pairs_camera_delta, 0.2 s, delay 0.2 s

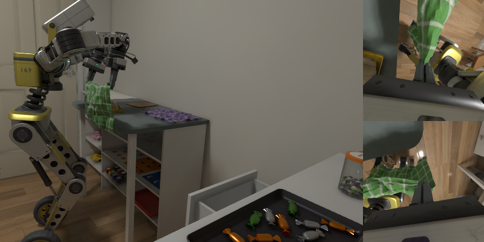R -325 -173 1154, -23 97 9, 64 22 -73, 3. L -516 -215 1370, -34 94 0, -69 -25 -68, 2. Base. Camera 1142, 7 -97 -23

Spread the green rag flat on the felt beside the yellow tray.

R: position x=+0 y=-1 z=+0 grip=+2 | L: rotation rx=+0.0 ry=+0.0 rz=+0.1 grip=-2
